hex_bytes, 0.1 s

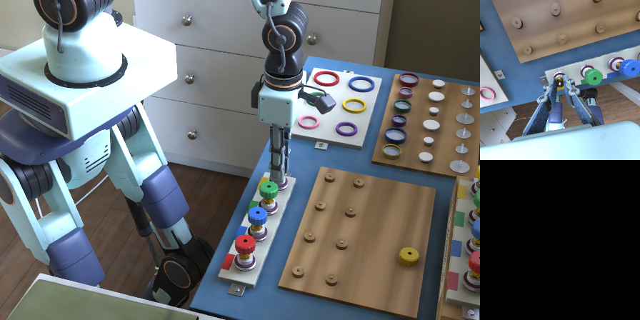R 74 813 1009, 0 100 0, -30 0 -95, 17. Base. Camera 873, 0 62 78, 100 0 0

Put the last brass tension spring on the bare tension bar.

8037F5805800800800F16800800800
